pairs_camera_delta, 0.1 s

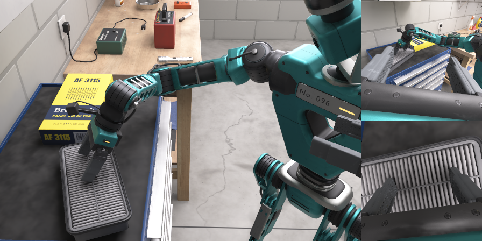R -239 108 897, -49 79 37, -30 -55 78, 94. L 246 24 576, -75 -34 57, 66 -32 68, 94. Camera 698, 0 -80 -60

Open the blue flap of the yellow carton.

R: position x=+11 y=+8 z=-6 rotation rx=+0.0 ry=+3.9 rz=+2.3 | L: position x=+0 y=+1 z=+0
